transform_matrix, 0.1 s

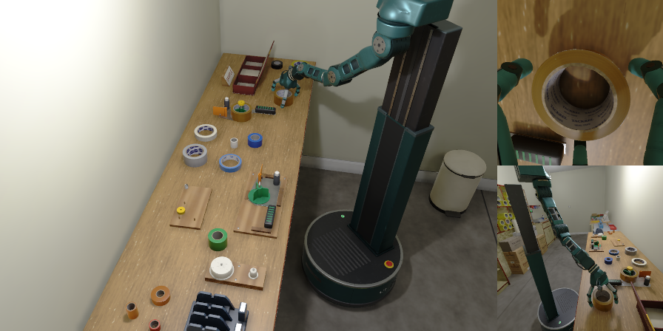R 109 -604 32, 1 -26 -97, -39 89 -25, 126, tips 0 -71 152, 62 36 152, -62 36 153. Base. Camera 1255 1050 1290, -37 -66 -66, -87 49 1
matrix: -0.921 -0.389 0.015 0.109 -0.379 0.888 -0.261 -0.604 0.088 -0.246 -0.965 0.032; gripper: 0.126; thumb: 0.000 -0.071 0.152; index: 0.062 0.036 0.152; middle: -0.062 0.036 0.153
base: 0.000 0.000 0.000

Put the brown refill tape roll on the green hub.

gripper: 0.105; thumb: 0.000 -0.061 0.152; index: 0.051 0.030 0.152; middle: -0.052 0.030 0.153
